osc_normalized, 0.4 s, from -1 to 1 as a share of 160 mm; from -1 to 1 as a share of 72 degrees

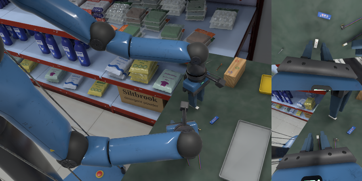R 490 -146 50, 15 77 -62, 98 -19 0, 27. L 596 -68 46, 0 0 -100, -89 -46 0, 30. Camera 306 -690 810, 8 71 -70, 95 -27 -16

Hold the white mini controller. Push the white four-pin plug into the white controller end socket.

[0.007, 0.073, -0.128, 0.000, 0.001, 0.007, 0.42, -0.002, 0.004, -0.144, 0.000, 0.000, 0.000, 0.35]
